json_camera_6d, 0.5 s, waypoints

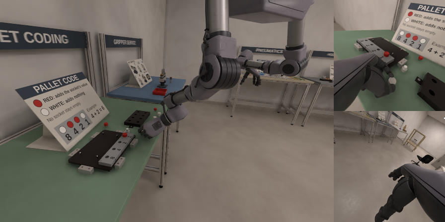R 620 -210 1199, -8 86 50, 98 -1 17, 96, tips 15 -12 123, 26 105 124, 5 106 125, -16 106 122, -40 102 103. L -125 106 820, -52 42 74, 68 -33 66, 7, tips 13 -30 124, 22 -59 125, 5 -44 66, -11 -40 59, -27 -38 53. Base. Camera 1301, 6 -92 -39
{"right": {"position": [0.620, -0.210, 1.199], "rotation": [-0.152, -0.511, 0.846, 0.985, -0.008, 0.173], "gripper": 0.096, "thumb": [0.015, -0.012, 0.123], "index": [0.026, 0.105, 0.124], "middle": [0.005, 0.106, 0.125], "ring": [-0.016, 0.106, 0.122], "little": [-0.040, 0.102, 0.103]}, "left": {"position": [-0.125, 0.106, 0.820], "rotation": [-0.520, -0.847, 0.111, 0.676, -0.329, 0.659], "gripper": 0.007, "thumb": [0.013, -0.030, 0.124], "index": [0.022, -0.059, 0.125], "middle": [0.005, -0.044, 0.066], "ring": [-0.011, -0.040, 0.059], "little": [-0.027, -0.038, 0.053]}, "base": [0.000, 0.000, 0.000]}

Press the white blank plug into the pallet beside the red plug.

{"right": {"position": [0.620, -0.210, 1.199], "rotation": [-0.152, -0.511, 0.846, 0.985, -0.008, 0.173], "gripper": 0.096, "thumb": [0.015, -0.012, 0.123], "index": [0.026, 0.105, 0.124], "middle": [0.005, 0.106, 0.125], "ring": [-0.016, 0.106, 0.122], "little": [-0.040, 0.102, 0.103]}, "left": {"position": [-0.152, 0.074, 0.757], "rotation": [-0.596, -0.803, 0.018, 0.558, -0.398, 0.728], "gripper": 0.000, "thumb": [0.018, -0.049, 0.118], "index": [0.020, -0.042, 0.118], "middle": [0.005, -0.044, 0.063], "ring": [-0.011, -0.041, 0.057], "little": [-0.027, -0.040, 0.051]}, "base": [0.000, 0.000, 0.000]}
